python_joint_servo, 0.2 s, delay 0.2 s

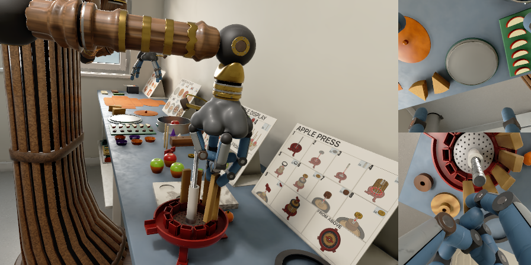R joints 85 83 -92 94 83 -91 4, 563 -661 213, -5 -1 -100, 100 8 -5, 0, tips 0 34 119, 18 -2 179, -2 18 180, 18 0 147. L joints -49 -66 103 139 83 -115 138, 216 600 287, 0 0 -100, 71 -71 0, 195, tips 0 110 179, 110 0 179, 0 -110 179, -110 0 179. Torso joints 447. Base. Camera 495 -1229 479, 5 96 -28, 100 -2 9
right.servo_j([1.483, 1.457, -1.605, 1.633, 1.449, -1.589, 0.069])
right.gripper.move(0.000)
right.move_thumb(0.000, 0.034, 0.119)
right.move_index(0.018, -0.002, 0.179)
right.move_middle(-0.002, 0.018, 0.180)
right.move_ring(0.018, 0.000, 0.147)
left.servo_j([-0.851, -1.160, 1.796, 2.418, 1.448, -2.015, 2.407])
left.gripper.move(0.195)
left.move_thumb(0.000, 0.110, 0.179)
left.move_index(0.110, 0.000, 0.179)
left.move_middle(0.000, -0.110, 0.179)
left.move_ring(-0.110, 0.000, 0.179)
torso.move(0.447)
base.move(0.000, 0.000, 0.000)

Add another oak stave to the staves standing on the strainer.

right.servo_j([1.510, 1.435, -1.589, 1.649, 1.451, -1.561, 0.072])
right.move_thumb(0.000, 0.034, 0.120)
right.move_index(0.014, 0.001, 0.178)
right.move_middle(0.001, 0.014, 0.178)
right.move_ring(0.018, 0.000, 0.146)
left.servo_j([-0.850, -1.160, 1.797, 2.418, 1.448, -2.015, 2.406])
